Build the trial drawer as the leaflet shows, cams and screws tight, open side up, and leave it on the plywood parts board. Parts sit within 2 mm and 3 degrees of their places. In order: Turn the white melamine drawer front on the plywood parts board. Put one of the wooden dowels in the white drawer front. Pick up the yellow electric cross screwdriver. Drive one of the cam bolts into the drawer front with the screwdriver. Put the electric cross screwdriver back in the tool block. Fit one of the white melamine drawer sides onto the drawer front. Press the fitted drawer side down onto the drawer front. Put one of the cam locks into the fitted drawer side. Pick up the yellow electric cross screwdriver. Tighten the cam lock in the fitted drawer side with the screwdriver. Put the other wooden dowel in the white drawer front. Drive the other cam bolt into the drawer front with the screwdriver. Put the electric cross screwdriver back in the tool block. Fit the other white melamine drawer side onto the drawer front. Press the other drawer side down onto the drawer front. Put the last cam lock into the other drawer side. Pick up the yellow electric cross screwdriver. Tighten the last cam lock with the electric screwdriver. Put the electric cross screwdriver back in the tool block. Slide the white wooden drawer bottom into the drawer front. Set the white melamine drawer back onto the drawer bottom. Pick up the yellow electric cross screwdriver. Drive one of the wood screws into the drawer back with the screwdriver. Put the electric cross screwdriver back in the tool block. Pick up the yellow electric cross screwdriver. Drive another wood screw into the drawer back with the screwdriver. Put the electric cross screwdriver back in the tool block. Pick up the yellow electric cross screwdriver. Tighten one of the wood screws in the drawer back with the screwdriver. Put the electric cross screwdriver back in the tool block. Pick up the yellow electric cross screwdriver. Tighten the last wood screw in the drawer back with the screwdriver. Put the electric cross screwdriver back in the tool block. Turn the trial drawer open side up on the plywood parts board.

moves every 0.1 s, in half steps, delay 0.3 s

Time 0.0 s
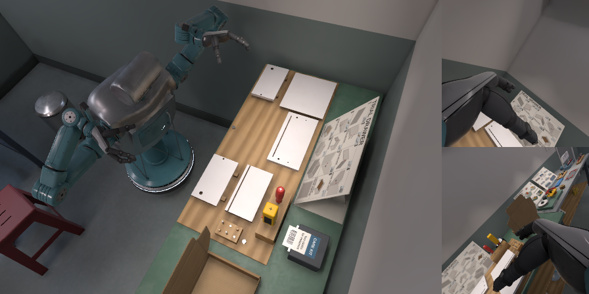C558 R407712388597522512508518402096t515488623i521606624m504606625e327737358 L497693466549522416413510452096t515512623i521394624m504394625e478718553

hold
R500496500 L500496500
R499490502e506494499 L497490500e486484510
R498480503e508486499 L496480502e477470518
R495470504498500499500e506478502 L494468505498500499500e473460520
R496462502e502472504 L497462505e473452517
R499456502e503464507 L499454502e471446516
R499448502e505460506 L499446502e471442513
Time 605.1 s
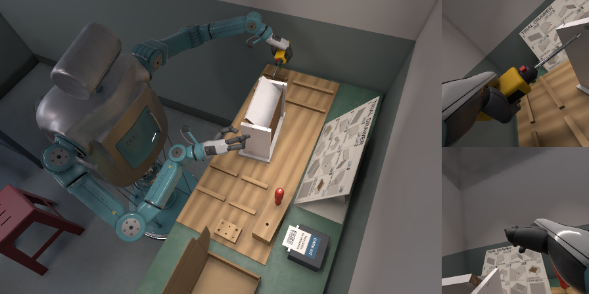C558 R501720393579526555559443442000t542566587i514566628m506549593e409734322 L551748508518598488407521530000t520445601i520446616m505458598e451721531

R504510505t497497499m500499497
R512532521i500495499m500501496
R518552537i500496499
R520560541m500501498e509526546
R519558538i500498499
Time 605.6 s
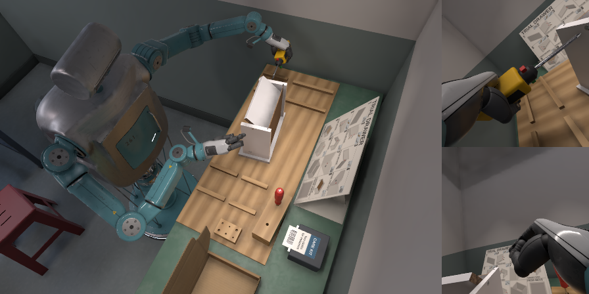C558 R501722394579526555559443442000t522544581i516552626m506543577e409734322 L551748508518598488407521530000t520445601i520446616m505458598e451721531

R516550533
R513540529i500499500
R510530524i500499500
R506520516
R501508508i500499500
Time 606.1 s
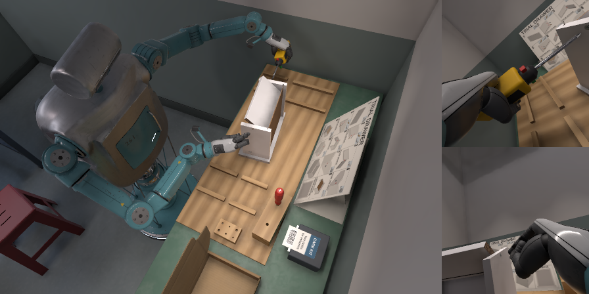C558 R506736404579526555559443442000t522544581i517548624m506544575e410741334 L551748508518598488407521530000t520445601i520446616m505458598e451721531

hold
hold
R504498501i500501500 L492498497497498500500
R509498501 L487496493
R510498503 L489496495500498500500
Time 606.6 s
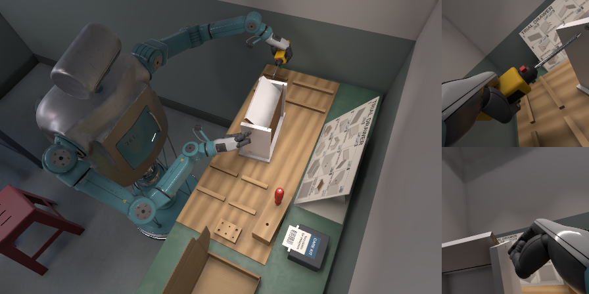C558 R507740407579526555559443442000t522544581i517547624m506544575e411743338 L551748508518598488407521530000t520445601i520446616m505458598e451721531

R509498504502500501500i500502501 L495496494
R506498502i500502501
hold
Ri499502501
hold
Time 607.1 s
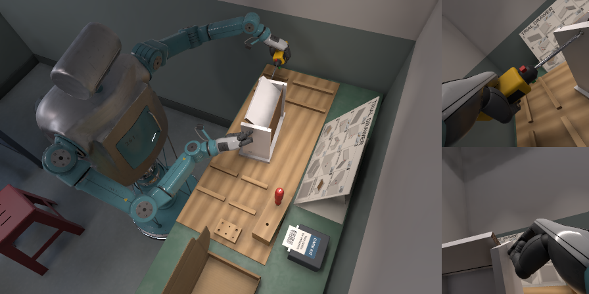C558 R510739408579526556559444442000t522543581i518546624m506544575e412743340 L549748507518598488406521528000t520445601i520446616m505458598e449722531

hold
L500498497
hold
L500498497
L500496497
L500496497
R499500502 L498498496
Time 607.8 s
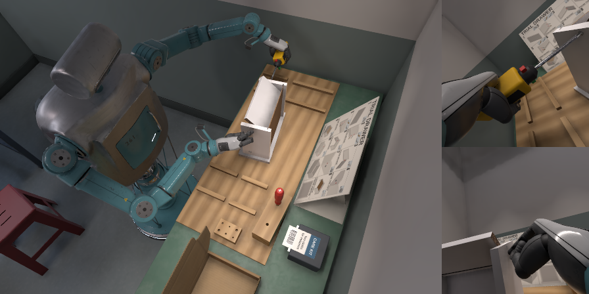C558 R510739408579526556559444442000t522544581i517547624m506544575e412743340 L549748506518598488406521528000t520445601i520446616m505458598e449722531

R500500503e506494499
L498498496
R502498504
L499498494
hold
R501500506
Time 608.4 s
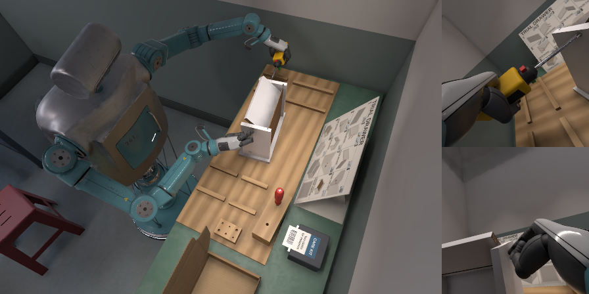C558 R510739408579526555559444442000t522544581i517547624m506544575e413742339 L549748506518598488406521528000t520445601i520446615m505458598e449722531

Ri500503501
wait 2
R501498508i499503501 L497498493
R503498512 L497500490
R506498516i499504501 L497500488
R506498519 L496500485
R504498522i500501500 L496500485
R501496526i500501500 L496500482
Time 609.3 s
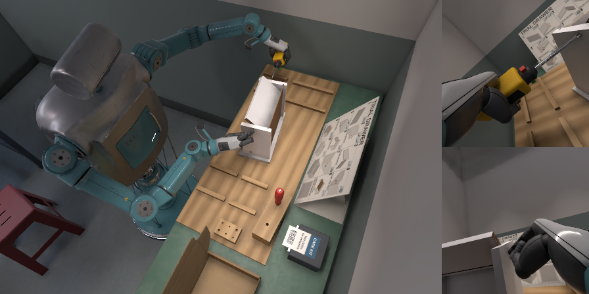C558 R510739408579526555559444442000t522544581i517548625m506544575e413742340 L549748506517598488406520528000t520445601i520446615m505458598e449722531

R501496526
hold
Ri500498499
Ri500497499
R499494522i501496499 L496496492504500501500
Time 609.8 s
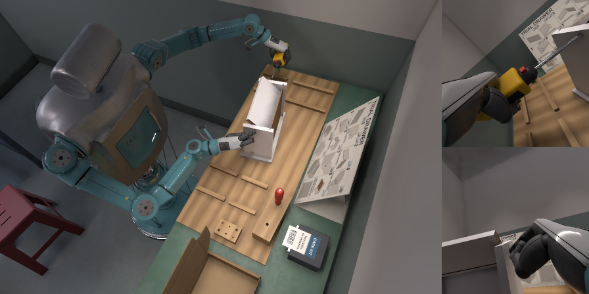C558 R511740408580527553558444441000t522544581i516552626m506544575e413742341 L549749505518597486406521527000t520445601i520446616m505458599e449723531

R496494517 L496494495
R493494510i501494498 L498492499
R492496504i501493498 L500492503
R494496501 L501492506
R497500500i501496498 L501494506
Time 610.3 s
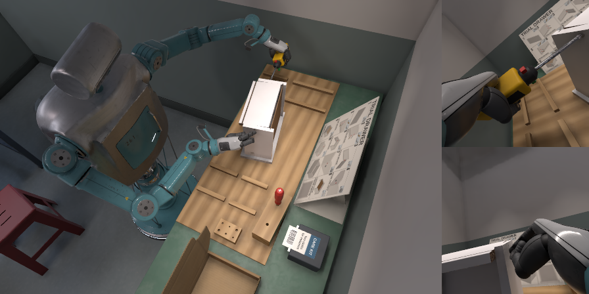C558 R511740408580527554558444441000t522544581i516552626m506544575e413743341 L549749505518597485406522528000t520445601i520446615m505458599e449724530

L501494506
Le499490504
R499500502i500499500
Ri500501501
Ri499500500 L497498500
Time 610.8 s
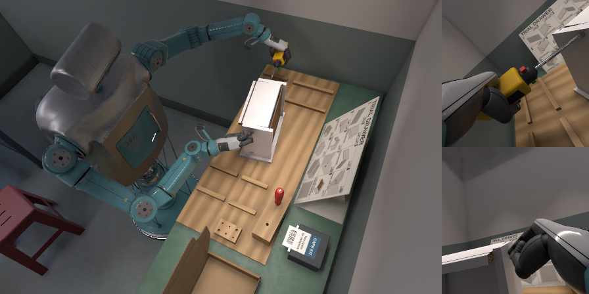C558 R510739408579526555559444442000t522544581i518546624m506544575e412743339 L549748506518598488407521529000t520445601i520446615m505458598e449722531

R502500501i500497499 L492502501499494502500
R503500500i500498499 L486504502496490502500
R503500502 L488502499496492502500
R504500505 L493500495
R501500508i500499500 L497500490
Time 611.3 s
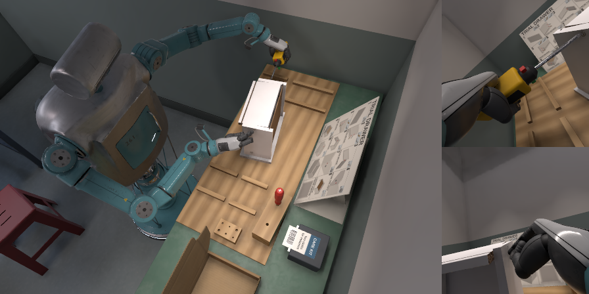C558 R510739408579526556559444442000t522544581i517547624m506544575e412743339 L548748506518598488406521527000t520445601i520446616m505458598e448722531

R500500514i499503501 L497500488
R500500517 L498500486
R502500521 L497502483
R504498525 L496500482
R502496528i500497499 L494500484
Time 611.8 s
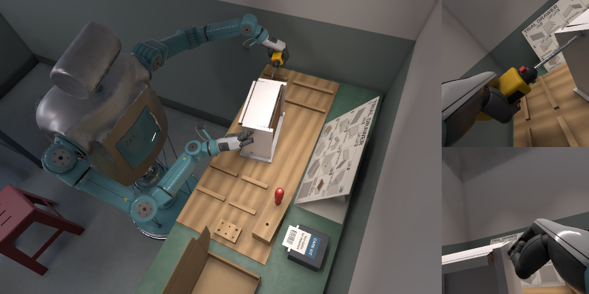C558 R510739408579526555559444442000t522543581i518545624m506544575e412743340 L547749506518597486405521522000t520445601i520446616m505458598e447724531

Ri501494498 L494500484
Ri501491497 L494498484
Ri502490497
Ri502489496
R499492522i502488496e510490503 L495496489
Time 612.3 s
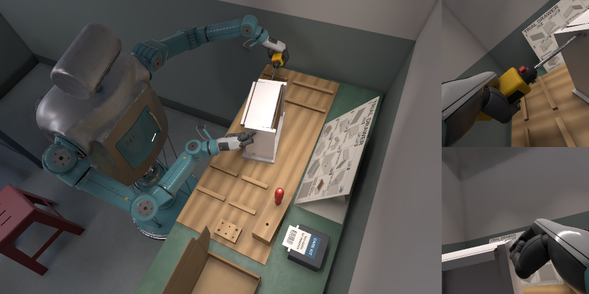C558 R510740408580527553558444440000t522544581i516555626m506544575e412743341 L547749506517597485405520522000t520445601i520446616m505458598e447724531

R500492514i502487496 L497496493507502497500
R500494510i503485495 L500494497
R498494506 L498494499
R498496503 L499496502
hold
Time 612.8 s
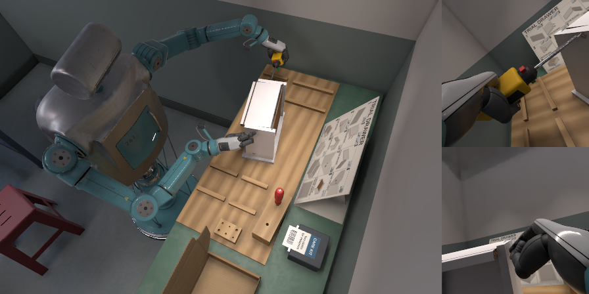C558 R510740408580527554558444441000t522544581i516553626m506544575e413742340 L547749506518597484405521522000t520445601i520446616m505458598e447724531

Ri500495498 L500498500
hold
Ri500497499
R499500504i501496498
hold
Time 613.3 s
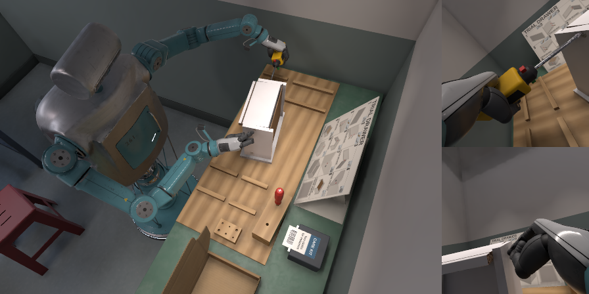C558 R510739407579526555559444442000t522544581i518545624m506544575e413742339 L547748506518597486405521523000t520445601i520446616m505458598e447724531

R498500499 L500498503
R498500496i500497499 L500498507
R509498491 L498498506
R517498490i500501500 L495500504
R513498495i500502501
R504498501 L498498499
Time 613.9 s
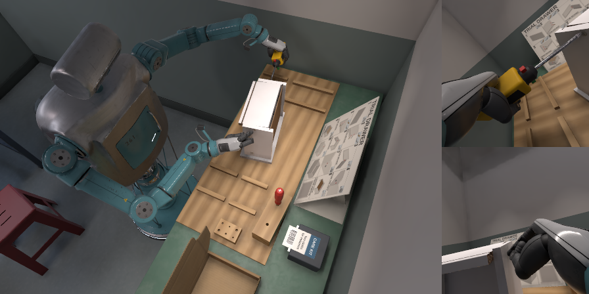C558 R510739407579526556559444442000t521543581i518542622m506544575e412742339 L547748507518597487405521523000t520445601i520446616m505458598e447724531

R500498503
Ri499502501
Ri499502501
hold
Ri500502501 L498498499
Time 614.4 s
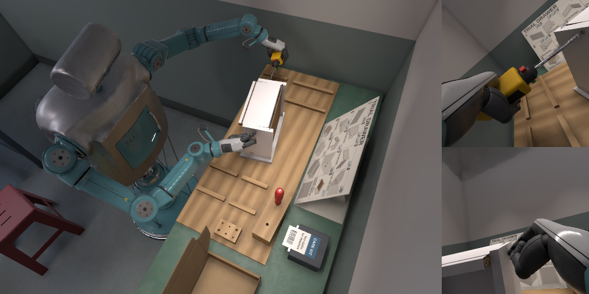C558 R512739406579526556559444442000t522543581i518545623m506544575e413741339 L546749507518597487405521523000t520445601i520446616m505458598e446724531

hold
hold
L501496498
L501494498503500500500
L501494498
hold
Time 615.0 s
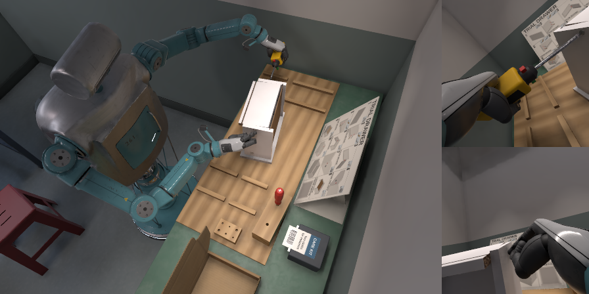C558 R512739406579526556559444442000t522544581i518547624m506544575e413741339 L546749507518597487405521523000t520445601i520446616m505458598e446724531

L500496497
hold
R500500500 L498498496
R500500503
L500498497
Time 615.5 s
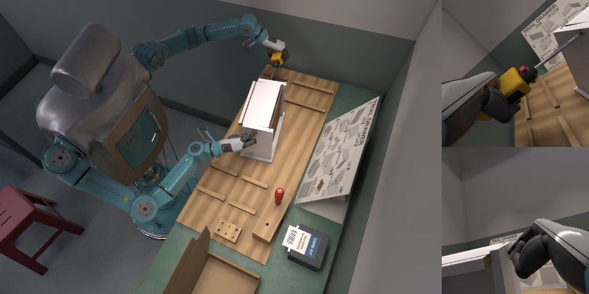C558 R512739406579526556559444442000t522544581i518547624m506544575e413741339 L547748506519598488405521523000t520445601i520446616m505458598e446724532

R500500503 L500498497
Ri499501500
R499500504 L498498496
Ri499502501
hold
Ri499503501
R502500504
Ri500501500
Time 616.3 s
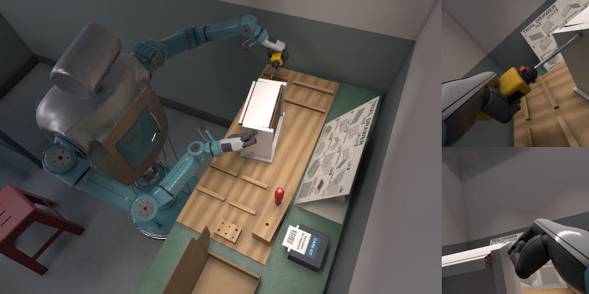C558 R513739407579526555559444442000t522544581i517547624m506544575e413742340 L546748506519598488405521523000t520445601i520446616m505458598e446724531

hold
hold
R501498508i500498499 L497500493
R502498511i500498500 L497500490
R501500516 L497500488
R503500520 L496500485
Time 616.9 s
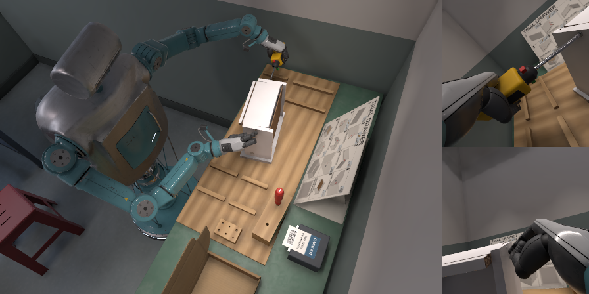C558 R513739407579526555559444442000t522544581i517549625m506544575e413742340 L546748506519598488405521523000t520445601i520446616m505458598e446724531

R503498524i500498499 L496500485
R501496526i500497499 L496500485
Ri500496499
Ri501492498 L495498487
hold
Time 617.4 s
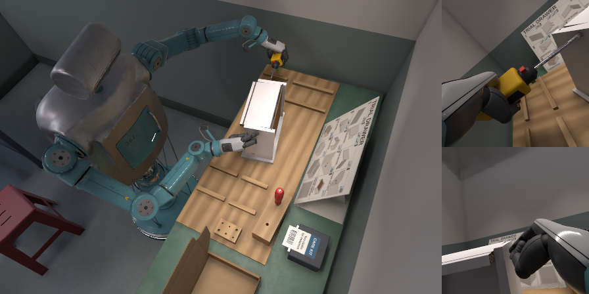C558 R513739407580527554558444441000t522544581i516554626m506544575e413742341 L546749505519597487405522523000t520445601i520446616m505458599e446725531

Ri502488497
R497494518i502487496 L496496492
R496494512i502486496 L497494498
R496494509i502486496e505492493 L497494500
R497496505i502486496 L499494502
R497498505i503485495 L499494502
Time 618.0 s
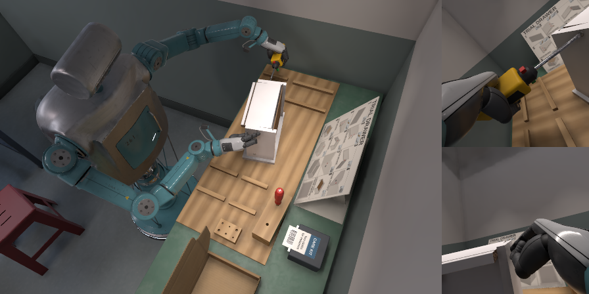C558 R513739407580527553558444441000t522544581i516557627m506544575e413742341 L546749505519597486405522523000t520445601i520446615m505458599e446725531

Ri502487495
hold
Ri502491496
Ri502491496
hold
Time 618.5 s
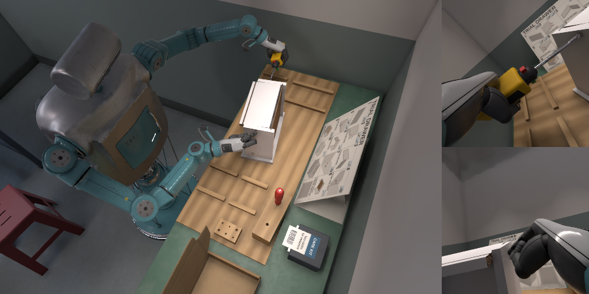C558 R513739406580526555559444441000t522544581i518545623m506544575e414741340 L546748506519597488405522523000t520445601i520446616m505458599e446724531

Ri499494497
hold
R504502508i501496498 L497500493
R505504511 L497500490
R504504515i500498499 L497502488
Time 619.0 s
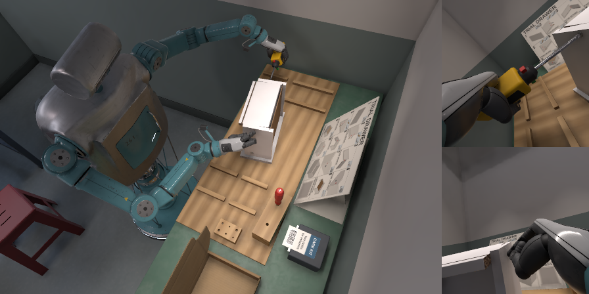C558 R513739406579526555559444442000t522543581i518541622m506544575e414741339 L546748506519597488405522523000t520445601i520446616m505458599e446724531

R503502520i500499500 L496502485
R505504523i499500500 L496500482
R505502523i499501500 L496500482
R504500525i499499500 L496500482
R503500527i499500500
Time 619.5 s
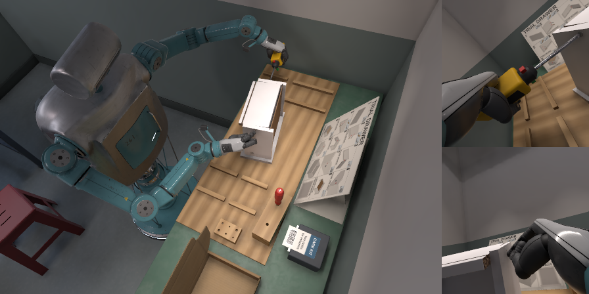C558 R513739406580526555558444441000t522543581i518541622m506544575e414741340 L546749506519597487405522522000t520445601i520446616m505458599e446725531

Ri499500500
Ri500498499
R500496527i500495498
Ri500494498
hold
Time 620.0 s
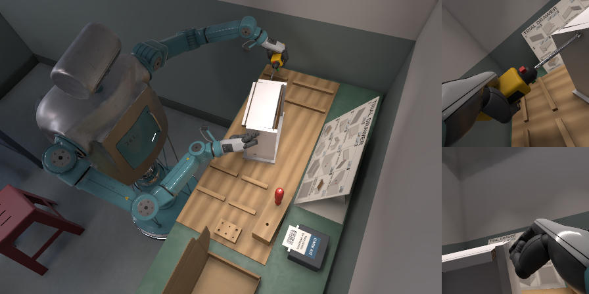C558 R514740406580526554558444441000t522544581i517551626m506544575e414741341 L546749505519597486405522522000t520445601i520446616m505458599e446725531

Ri501490497
hold
Ri501488497
Ri502487496
Ri502486496
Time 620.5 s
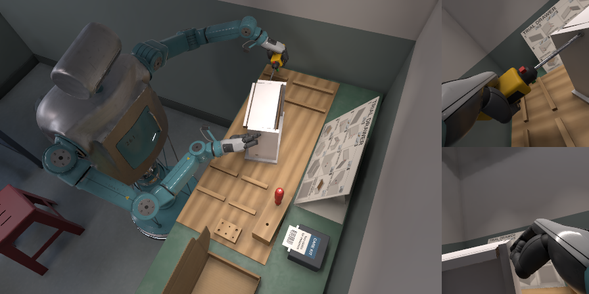C558 R514740406580527553558444440000t522544581i516557627m506544575e414742341 L546749504519597486405522523000t520445601i520446615m505458599e446725531

Ri502485495
Ri503484494
hold
Ri503482493
Ri503481493
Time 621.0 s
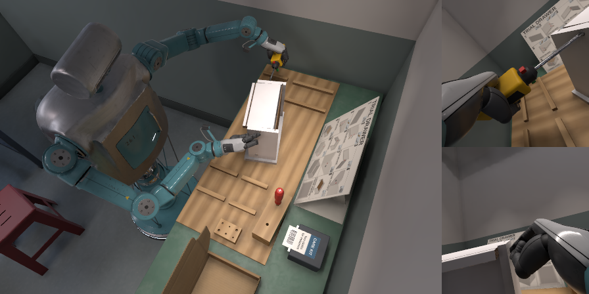C558 R514740406581527553558444440000t522544581i516554626m506544575e414741341 L546749505519597486405522523000t520445601i520446615m505458599e446725531

hold
Ri503481492
hold
Ri499488494 Li500516490
R497498532i500489495 L494494484i500517490
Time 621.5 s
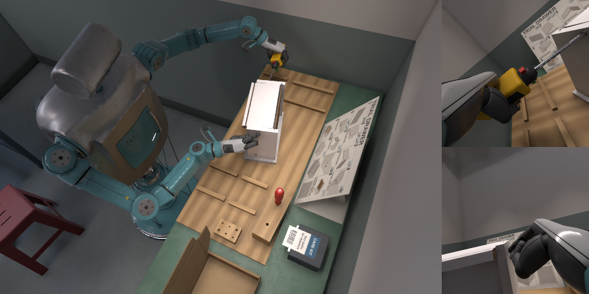C558 R514740405581527552557444440000t522544581i521549625m506544575e414742341 L546749505519597486405522523000t519445601i520446615m505457599e446725531

R497500525i502488494 L497494488i500517489
R497500518i502488495 L499492492i500517489
R496500512i502488495 L501490496i500517488
R496500509i502489495 L500490497
R496500509 L498492499
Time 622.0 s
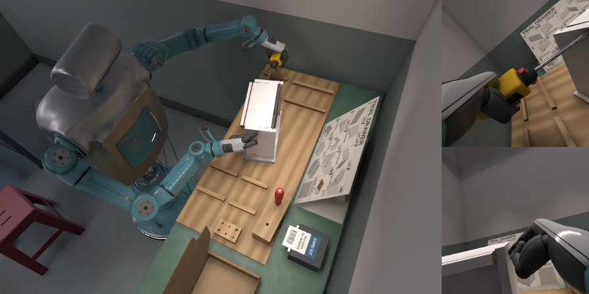C558 R514739406580526554558444441000t522544581i517546624m506544575e414741340 L546749505518597485405522524000t519445600i520447615m505457599e446725531

R496498509i501490495
hold
Ri500495498
Ri501495497 L501496498
Ri501495498
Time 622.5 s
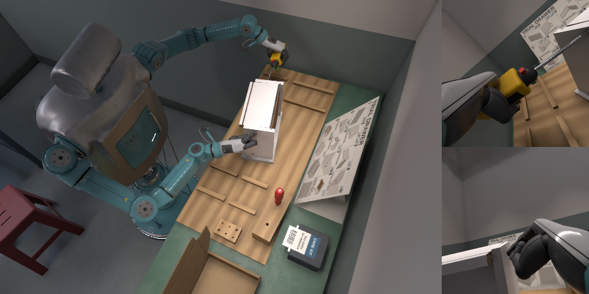C558 R513739405579526555559444442000t521543581i519542622m506544575e413742339 L546749506519597487405521525000t519445600i521447614m505457599e446724531

Ri500496498
R500500507i499500500 Li500517488
R498496499498498499500i500498499
R492484480494494498500i499499500e497484466 L500496500i500517487
R492472467487490498500i499500500 L500496503
R499472474481484496500i499503501 L504496505
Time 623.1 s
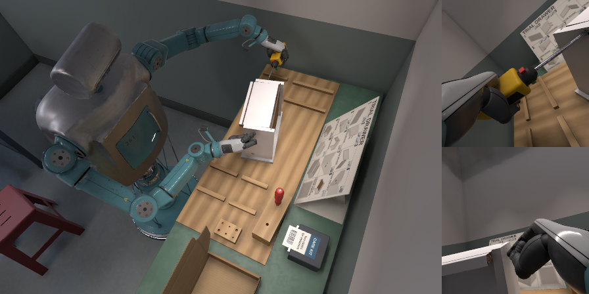C558 R513739406579526555559444442000t522543581i518541622m506544575e413741339 L546748506519597488405522524000t519445600i521447614m505457599e446724531

R505476489476480495500 L506498509
R510478497472478495500i500502501 L505498513
R510476497472478495500 L503496512
R511474495472478495500 L503496512
R508476499472476495500i499502501e515446476 L503498512
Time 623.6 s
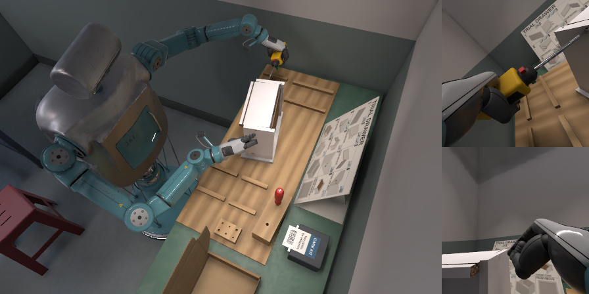C558 R512733401573533560563434460000t522543581i518543623m506544575e414734329 L547748507519597488405521524000t519445599i521448613m505457599e446724531

R508476499473476496500i499502501e514448480 Li500517487
R510476497475478494500e513454485
R510476500473478493500i500502501e515460493
R513480507472478495500
R516486519472478495500
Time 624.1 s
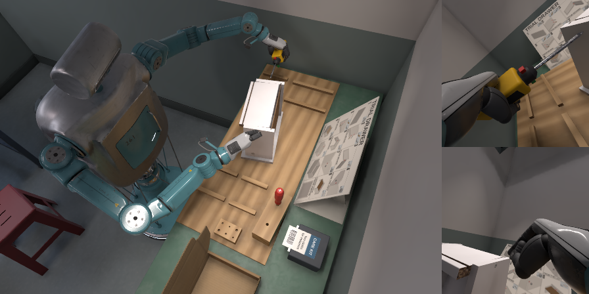C558 R515727401561546564565424492000t522543581i517546624m506544575e417721322 L548748510519598488405521523000t519445599i521448613m505457599e447723531

R521494530472478495500
R526498533472478495500
R524498535475478494500
R523500536475478494500
R522504535473480496500
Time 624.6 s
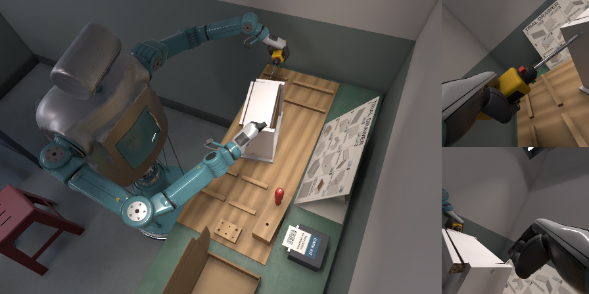C558 R519724405551559562559423525000t522544581i518547624m506544575e422714325 L548748510519598488405521523000t519445599i521448613m505457599e447723531

R520512531476482495500e527478556
R515520523483486496500e521484547
R508524513490492497500
R502522504496498499500
R500512500
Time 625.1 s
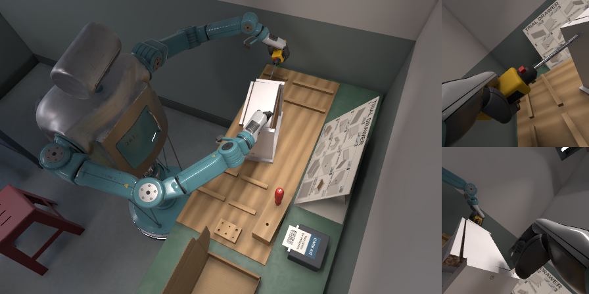C558 R524726414543570557548429552000t522544581i518547624m506544575e429713340 L548748510519598488405521523000t519445599i521448613m505457599e447723531

hold
hold
R500502500
R501506498
R503506500499502502500e501492498
R503506500498504503500e503482495
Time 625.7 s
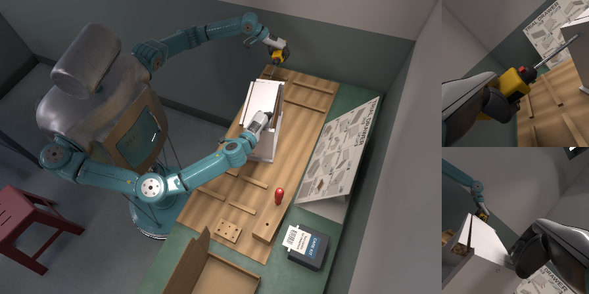C558 R525730415542572555546430555000t522544581i518547624m506544575e431713344 L548748510519598488405521523000t519445599i521448613m505457599e447723531

R501506498497506505500
R501504498497506505500
R501504498
Ri499501500
R500504500499500502500
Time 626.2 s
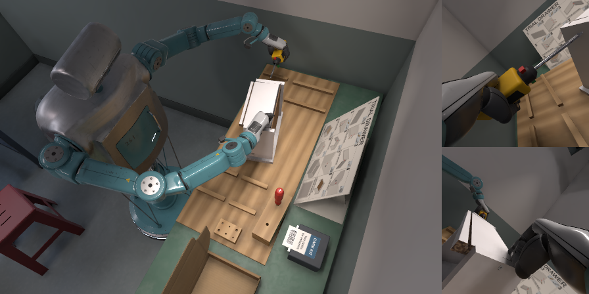C558 R525732415542574553550433554000t522544581i518547624m506544575e431710344 L548748510519598488405521523000t519445599i521448613m505457599e447723531

hold
Ri499502501
R501504498
R501506498499502502500
R503508500498504506500
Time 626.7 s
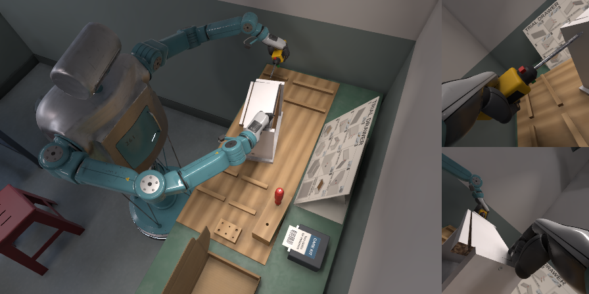C558 R526732415542575552551434554000t522544581i517547624m506544575e431709343 L548748510519598488405521523000t519445599i521448613m505457599e447723531

R503508500495504507500i500499500
R504510501495504507500
hold
R503510500
hold
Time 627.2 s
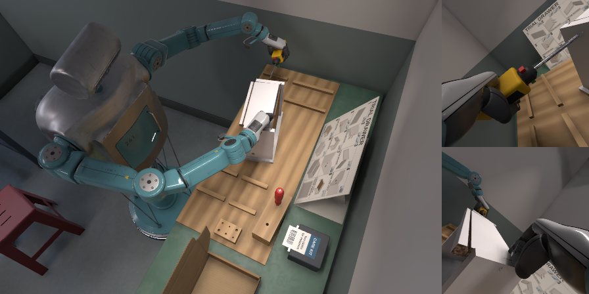C558 R526732415540577550555436554000t522544581i517549625m506544575e432707343 L548748510519598488405521523000t519445599i521448613m505457599e447723531

Ri500499500
R501506498
R497478490503494492500
R489448477509488484500
R477428459506488485500
R465430446499492484500 L498490499
R455442439493494478500 L498464499
